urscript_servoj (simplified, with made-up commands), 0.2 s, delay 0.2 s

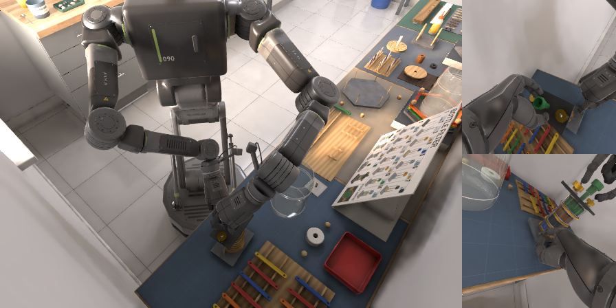R joints 70 1 -120 89 -165 69 -69, 428 96 10, 19 5 -98, 96 20 20, 0, tips 33 78 94, 29 110 121, 6 41 64, -10 38 59, -22 38 54. L joints 67 32 -64 74 91 -69 -42, 544 112 186, 0 0 -100, -25 97 0, 43, tips 15 -18 124, 24 -76 126, 7 -76 125, -10 -40 66, -21 -39 60. Torso joints 374. Base. Camera 865 92 893, -61 4 -79, 9 100 -2
right: servoj([1.2268, 0.0140, -2.0973, 1.5471, -2.8817, 1.2028, -1.2022])
right: rq_move(255)
right: set_thumb([0.033, 0.078, 0.094])
right: set_index([0.029, 0.110, 0.121])
right: set_middle([0.006, 0.041, 0.064])
right: set_ring([-0.010, 0.038, 0.059])
right: set_little([-0.022, 0.038, 0.054])
left: servoj([1.1772, 0.5548, -1.1177, 1.2966, 1.5966, -1.1985, -0.7252])
left: rq_move(141)
left: set_thumb([0.015, -0.018, 0.124])
left: set_index([0.024, -0.076, 0.126])
left: set_middle([0.007, -0.076, 0.125])
left: set_ring([-0.010, -0.040, 0.066])
left: set_little([-0.021, -0.039, 0.060])
set_torso([0.374])
set_base([0.000, 0.000, 0.0000])

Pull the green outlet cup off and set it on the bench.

right: servoj([1.2251, 0.0105, -2.0970, 1.5322, -2.8540, 1.1859, -1.2203])
right: set_thumb([0.032, 0.078, 0.094])
right: set_index([0.030, 0.106, 0.123])
right: set_middle([0.005, 0.041, 0.064])
right: set_ring([-0.010, 0.037, 0.059])
left: servoj([1.1776, 0.5538, -1.1176, 1.2941, 1.5973, -1.1990, -0.7266])
left: rq_move(208)
left: set_thumb([0.015, -0.031, 0.124])
left: set_index([0.024, -0.062, 0.126])
left: set_middle([0.007, -0.062, 0.125])
